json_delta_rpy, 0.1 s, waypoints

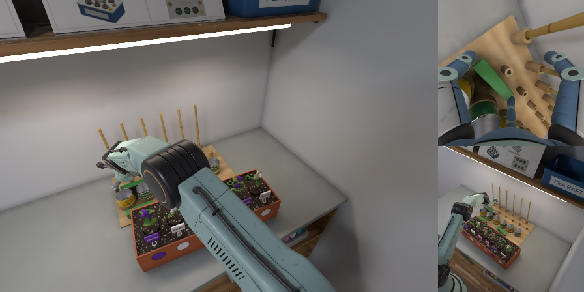R 749 210 914, 50 -1 -87, 42 -87 25, 124, tips 0 -71 146, 61 35 147, -61 35 147. Base. Camera 45 169 1574, 68 -37 -63, -48 -88 0

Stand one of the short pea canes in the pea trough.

{"arm": {"position": {"x": 0.0, "y": 0.0, "z": 4.0}, "rotation": {"roll": 0.1, "pitch": -0.2, "yaw": -0.3}, "grip": 0.89, "thumb": {"thumb_x": 0.0, "thumb_y": -2.5, "thumb_z": 0.0}, "index": {"index_x": 2.5, "index_y": 1.4, "index_z": 0.1}, "middle": {"middle_x": -2.5, "middle_y": 1.4, "middle_z": 0.0}}, "base": {"forward": 0.0, "left": 0.3, "turn_left": 0.0}}
